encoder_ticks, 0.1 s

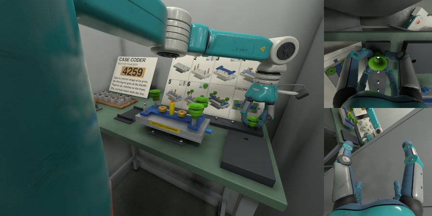R joints 19 36 20 121 101 -78 48, 420 -253 300, 39 91 -16, 91 -36 20, 126, tips 0 -73 123, 72 0 123, 0 72 123, -72 0 123. L joints 70 37 -66 58 -100 85 -74, 584 251 41, -1 0 -100, -29 -96 0, 34, tips 0 23 124, 24 0 123, 0 -25 123, -24 0 124. Torso joints 505. Base. Head 59 23. Camera 124 79 254, 47 79 -40, 86 -52 0
2260,2452,2277,3423,3198,1163,2595,126,0,-73,123,72,0,123,0,72,123,-72,0,123,2850,2469,1298,2705,906,3010,1208,34,0,23,124,24,0,123,0,-25,123,-24,0,124,505,0,0,2048,2719,2315

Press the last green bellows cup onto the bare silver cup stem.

2260,2452,2277,3423,3199,1163,2595,126,0,-73,123,72,0,123,0,72,123,-72,0,123,2854,2478,1300,2717,909,3018,1214,32,0,20,122,19,0,122,0,-21,122,-18,0,122,505,0,0,2048,2719,2315
